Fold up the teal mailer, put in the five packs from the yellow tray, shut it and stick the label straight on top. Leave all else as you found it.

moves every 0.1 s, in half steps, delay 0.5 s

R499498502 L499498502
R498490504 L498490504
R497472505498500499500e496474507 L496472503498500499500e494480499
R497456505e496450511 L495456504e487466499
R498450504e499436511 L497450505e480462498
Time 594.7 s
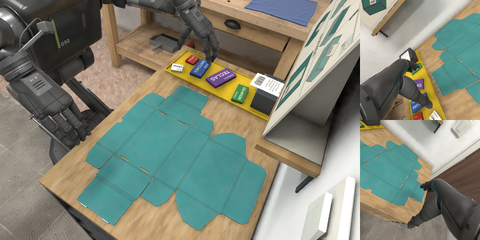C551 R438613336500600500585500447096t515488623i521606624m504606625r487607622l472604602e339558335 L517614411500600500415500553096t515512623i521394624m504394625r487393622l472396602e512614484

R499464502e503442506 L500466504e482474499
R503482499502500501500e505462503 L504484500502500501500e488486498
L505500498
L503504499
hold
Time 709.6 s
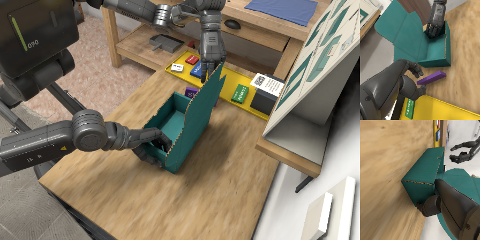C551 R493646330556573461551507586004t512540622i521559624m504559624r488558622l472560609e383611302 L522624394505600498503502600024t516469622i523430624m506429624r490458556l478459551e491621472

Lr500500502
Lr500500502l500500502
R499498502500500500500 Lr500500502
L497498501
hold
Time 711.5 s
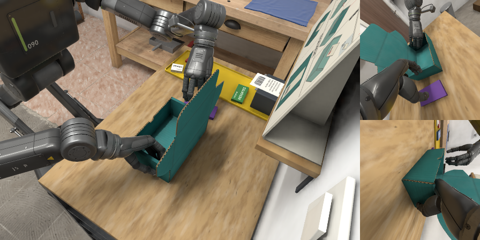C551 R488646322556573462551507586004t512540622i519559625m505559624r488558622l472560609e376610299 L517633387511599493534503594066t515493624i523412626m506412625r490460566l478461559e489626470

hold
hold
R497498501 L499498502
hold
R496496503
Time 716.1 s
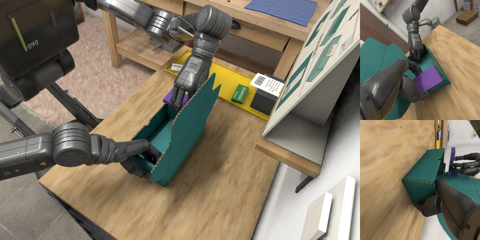C551 R486646321556573461551507586004t512540622i519559625m505559624r488558622l472560609e374610299 L506625362502600496552502586050t515488624i524422625m507422625r490458556l478458551e488611442

Rt501520492 L499576502
Rt502523490i499487495m500494497 L501560503
Rt503525487i499485494m500493496r500497499 L502540501
Rt503527486m500492496 L505518498
Rt502520491i500488496m500494498 L505506498t502486498i499507499m499507498r500499500
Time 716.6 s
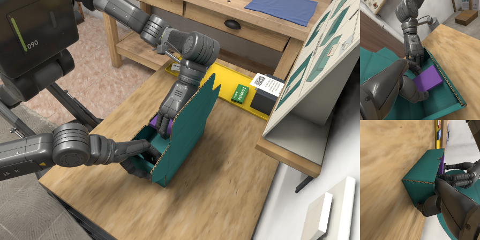C551 R486646320556573461551507586004t512540622i521559625m505559624r488558622l472560609e374610299 L500637351503600495553502585050t515488624i524422625m507422625r490458556l478458551e484616438

Rt501517493i500489496m500495498 Lt500495500i500502500m500502500
Lt499500500i500499500m500499500r500501500
Lt499501500i500499500m500498500r500501500
Lt499502500i500498500m500498500
L501498503t499503500i500498500m500498500
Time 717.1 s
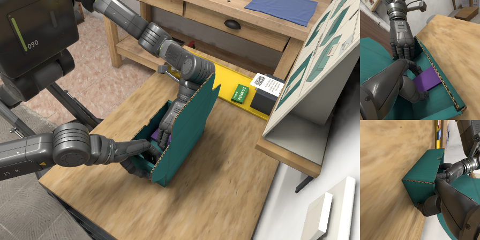C551 R486646320556573461551507586004t512540622i520559625m504559624r488558622l472560609e374610299 L500649350503600495553503585050t515488624i524422625m507422625r490458556l478458551e483621438

Lt499506500i500493500m500494500r500500501l500501501
Lt499510500i500491500m500491500r500501504l500501503
Lt500510500
Lr500501507l501501506
L498494504t500502500l500500504
L498476504t500497500r500500504l500500502
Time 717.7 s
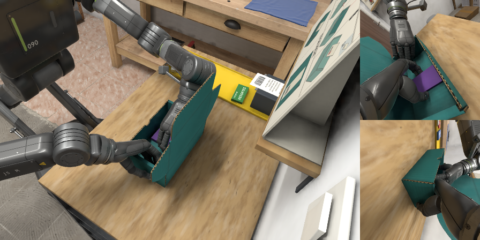C551 R486646321556573461551507586004t512540622i520559625m504559624r488558622l472560609e374610299 L501649350503600495553502585056t515490624i524419626m507419625r490458556l478459551e483620438

L497454505t500495500r500500502l500500502
L497426505r500500502
L497410510
L504408525l501500501
L517422548500496500500t500498500i500502500m500503500l501501501
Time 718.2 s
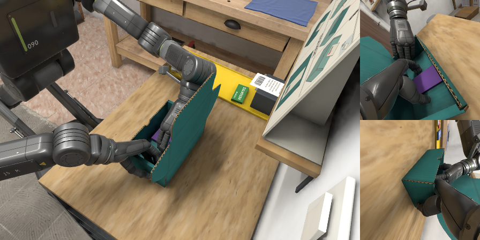C551 R486646320556573461551507586004t512540622i520559625m504559624r488558622l472560609e374610299 L501648350503600495553503585075t515501624i524411626m507411625r490460564l478460557e483620438

L533448577500474500500i500501500m500501500
L541474600500450500500t500492500i499503500m499504500r500500499l500500499e528522602
L546490615499436502500t500497500i500503500r500500501l500500501
L544496615499436502500t500494500m500504500r500500499l500499500
L537508614500434500500t500501500m500501500r500500501l500500501
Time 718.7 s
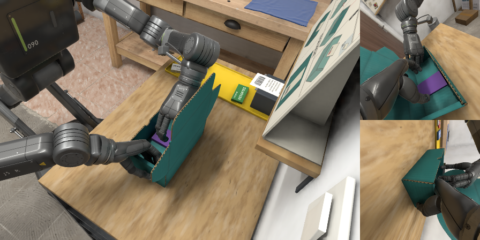C551 R486646320556573461551507586004t512540622i520559625m504559624r488558622l472560609e374610299 L501629353503600495553503585070t515496624i524411626m507411625r490460566l479460559e487612439

L532516616502434501500
L528520614502434501500m500499500
L528522616500434500500
L528524616500434500500
L528524616500434500500
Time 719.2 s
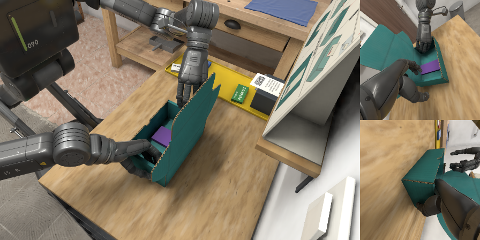C551 R487646321556573461551507586004t512540622i520559625m504559624r488558622l472560609e374610299 L512624379505600496510503599060t515490625i524414626m506415625r490460566l479461559e491619468

L527524613502436501500
L527524613502436501500
L527524613502434501500
L525522608500438500500
L516512570500460500500
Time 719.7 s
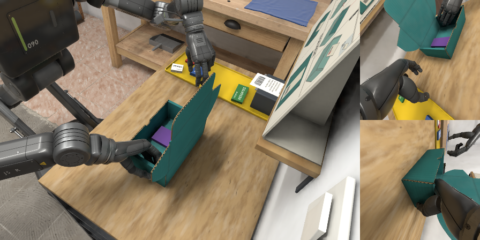C551 R486646321556573461551507586004t512540622i520559625m504559624r488558622l472560609e374610299 L520630408506600499453504588062t515492625i524414626m506415625r490460566l478461560e485624495

hold
L499498502
hold
hold
hold
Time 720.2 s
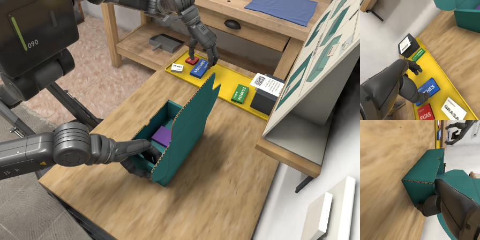C551 R487646321556573461551507586004t512540622i520559625m504559624r488558622l472560609e375610299 L527637436505600502414504550062t515492625i524414626m506415625r490460566l478461560e477623514

L500526500
L500554500
L499562502
L499546502
L497526501
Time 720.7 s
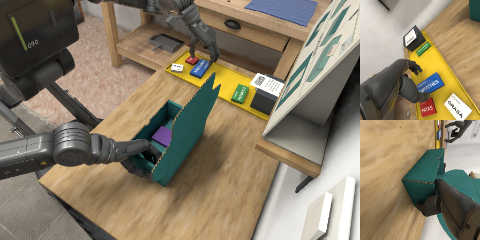C551 R487646321556573461551507586004t512540622i520559625m504559624r488558622l472560609e375610299 L528637438505600503412503548062t515492625i524414626m506415625r490460566l478461560e477623514

Lt500498500i500502500m500503500
L497504501t500492500i500508500m500508500
Rt501519492r500498499 Lt500488500i500512500m500512500
L498504499i500512500m500511500
Lt501489500i500505500m500505500
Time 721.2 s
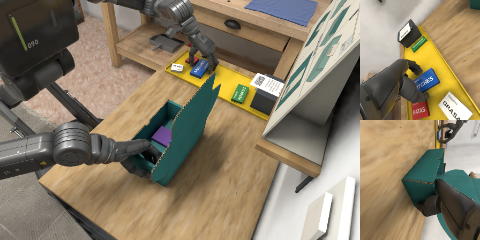C551 R487646321556573461551507586004t512540622i520559625m504559624r488558622l472560609e375610299 L528648438505600503412503548062t515492624i524414626m506415625r490460566l478461560e473627516

Lt501498500m500501500
Lt502491499i499503499m500503499r500500498l501500498
Lt502484498i499507499m500506498r500500497
Lt503482497i499507498m500507497l501500497
L497492501t503480497i499509499m500509498r500500497
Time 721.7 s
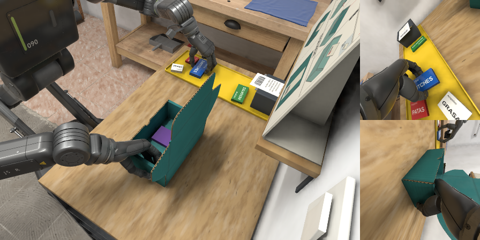C551 R486646321556573461551507586004t512540622i520559625m504559624r488558622l472560609e375610299 L528648438505600503412503548045t514487625i524426626m506426626r490460566l478461560e474627516

L499476502i499509498r500500497l501500497
L500450500t502481497r500500497
L497436501r500500497l500500498
L496452500t501481497r500500497l500500498
L497478501
Lr500499497l500499498
hold
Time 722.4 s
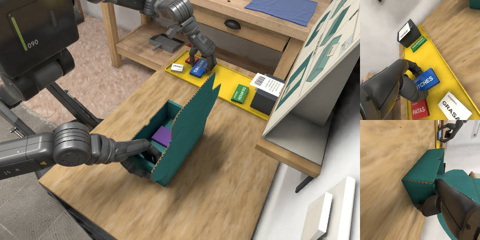C551 R487646321556574461551507586004t512540622i520559625m504559624r488558622l472560609e375610299 L528646438505600503412503548043t515485624i524427625m507427625r490460562l479461555e475625515

hold
L488484455500524500500
L479472411500550500500t501481497r499499499l500499499
L473462383500566500500
L472464384500566500500
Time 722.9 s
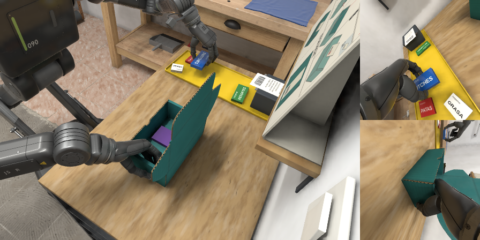C551 R487646321556573461551507586004t512540622i520559625m504559624r488558622l472560609e375610299 L528638438505600503412503548043t515485624i524427625m507427625r490459557l479460552e477624514

L472464386498566499500m499509497r500498499
L472464389498566499500
L472464389498566499500
L472464386500566500500
L468470389500566500500
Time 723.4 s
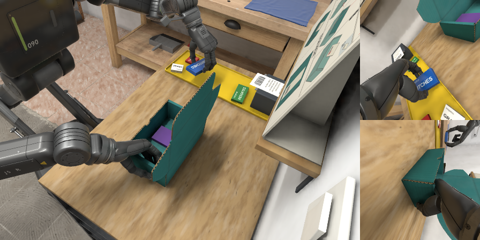C551 R487646321556574461551507586004t512540622i520559625m504559624r488558622l472560609e375610299 L524633417505600501438502578043t515485624i524427625m507427625r490459556l478459551e484624499

L463476388498566499500
L455490391498566499500
L447500393498564499500t500481497
L445508397498564499500
L445508397498562499500
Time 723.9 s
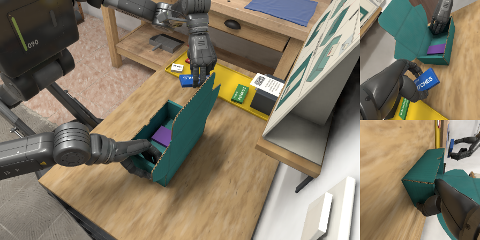C551 R487646321556573461551507586004t512540622i520559625m504559624r488558622l472560609e374610299 L517625388505600498491502600043t515485624i523427625m506427625r490457556l478459551e491619473

L455514416498540499500
L465522439
L479540468
L488556484
L497566496
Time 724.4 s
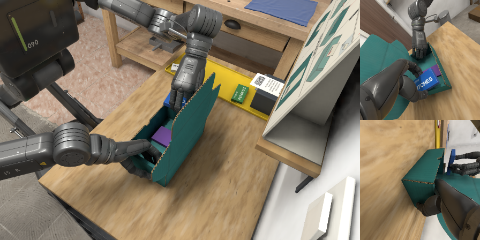C551 R487646321556573461551507586004t512540622i520559625m504559624r488558622l472560609e374610299 L505625363503600495542503591043t514485624i523427625m506427625r490457556l478459551e490614451

L500566500
L501554503
L502538501
L502518501
Lt500486498i500506499m500507498
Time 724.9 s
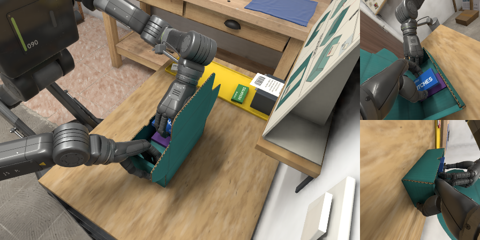C551 R486646320556573461551507586004t512540622i520559625m504559624r488558622l472560609e374610299 L498636351503600495553503585043t514485624i523427625m506427625r490457556l478459551e485616438

Lt500495500i500502500m500502500
Lt500501500i500499500m500499500
Lt500501500i500499500m500499500
Lt500502500i500498500m500498500
Lt500502500i500498500m500498500
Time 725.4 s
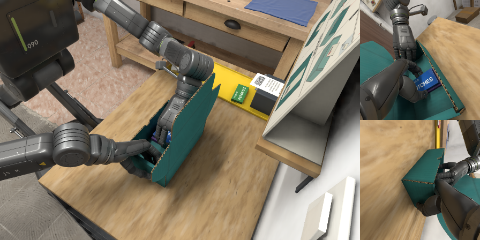C551 R486646320556573461551507586004t512540622i520559625m504559624r488558622l472560609e374610299 L499645351503600494553503585043t514485624i524427625m506427625r490457556l478459551e483620439

Lt500505500i500493500m500493500r500501501l500501501
Lt501506500i500490500m500490500r500501502l501502503
Lt501503500r500502506l501502505
Lr500501504
L498494504r500503504
L498476504r500502503l500500502
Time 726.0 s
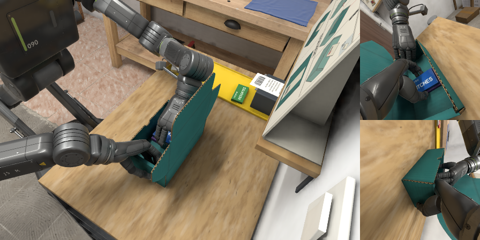C551 R486646320556573461551507586004t512540622i520559625m504559624r488558622l472560609e374610299 L499645351503600495553503585051t514489624i524423625m506423625r490457556l478459551e483620439

L497454505r500501503
L497432505r500500502l500500502
L497422510r500500502l500500502
L504426525r500500502
L517438548498500499500t500503500i500497500m500497500r500499501
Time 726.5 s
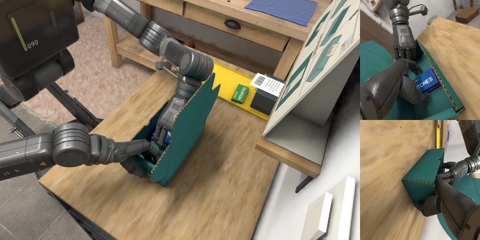C551 R486646320556573461551507586004t512540622i520559625m504559624r488558622l472560609e374610299 L499644351503600495553503585062t515492624i524415625m506415625r490461562l479461556e484620439

L537458582491502488500t500504500i500496500m500496500r500499501
L553476607481502476500l501500501e527524609
L569494616475502470500e520534625
L580504608473502469500
L591516587473504469500
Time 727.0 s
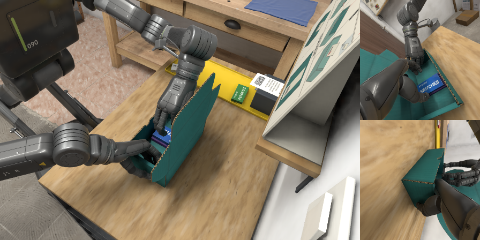C551 R486646320556573462551506586004t512540622i520559625m504559624r488558622l472560609e374610299 L500627355503600494553503585063t515492624i524414625m506414625r490461565l478461559e487613441

L604526573474504468500
L611534564474502468500
L612536562474502468500
L612536562474502468500
L604532560474502468500
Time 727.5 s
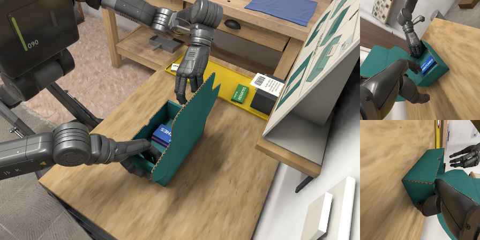C551 R486646321556573461551507586004t512540622i520559625m504559624r488558622l472560609e374610299 L519626380527593473556508583069t515496624i524411625m506411625r490460566l479461560e491620468

L567520539485502478500
Rt502519491m500494497 L524506515494500490500
hold
hold
L498498499
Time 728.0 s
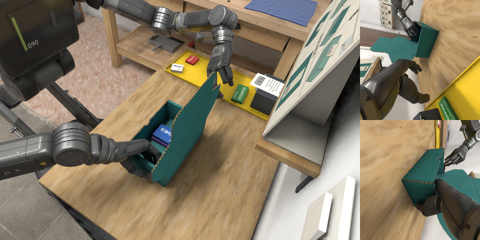C551 R487646321556573461551507586004t512540622i520559625m504559624r488558622l472560609e374610299 L546633393547576455559510580069t515496624i524411625m506411625r490460566l479461560e488626479

hold
hold
L526528487
L551554473
L553556470
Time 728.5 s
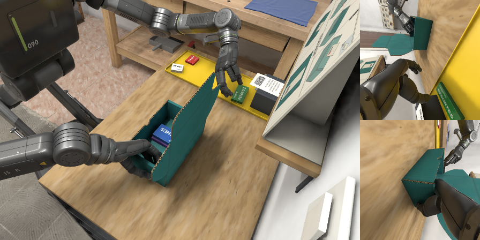C551 R487646321556573461551507586004t512540622i520559625m504559624r488558622l472560609e374610299 L552635396552570452560510579070t515496624i524411625m506411625r490460566l479461560e487627481

R500498500 L538530480
L520520493
L508518498
L496514503
L487504507
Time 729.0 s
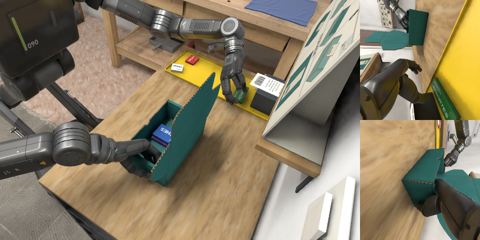C551 R487646321556574461551507586004t512540622i520559625m504559624r488558622l472560609e374610299 L560643392552571451560510579070t515496624i524411625m506411625r490460566l479461560e489626472

L475498525
L463496541
L458498552
L458496548
L471492532
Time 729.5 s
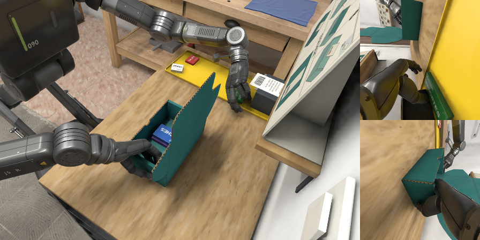C551 R487646321556573461551507586004t512540622i520559625m504559624r488558622l472560609e374610299 L562648391552570452560510579070t515496624i524411625m506411625r490460566l479461560e488626470

L483484514
L488458505
L487434507499498502500t500497500i500503500m500503500
L487444511499478513500t500495500i500505500m500505500e504484525
L491476516500458525500i500505500m500505500
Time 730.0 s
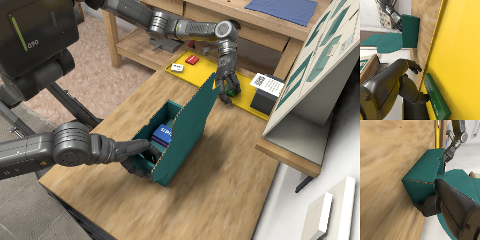C551 R487646321556573461551507586004t512540622i520559625m504559624r488558622l472560609e374610299 L553647402552570452560510579070t515496624i524411625m506411625r490460566l479461560e484633484

L495494518499446531500t500496500i500504500m500504500
L496494516499444531500i500501500m500501500
L496494516498444533500t501492500i500504500m500504500r500500498l500500498
L498494517498444533500t500499500i500501500m500501500r499500500l499500500
L498494517498444533500t501494500i500504500m500504500r500500499l500500499
